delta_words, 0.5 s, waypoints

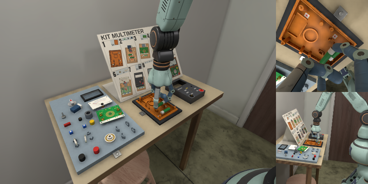R 78 368 487, -2 100 -1, 70 0 -71, 47, tips 0 29 102, 29 17 147, -29 15 147. Camera 399, -1 55 83, 100 1 0

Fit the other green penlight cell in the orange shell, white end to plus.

R right 5 down 11 away 8 cw 7 tipright 1 close 15t500500500i487498497m513498497
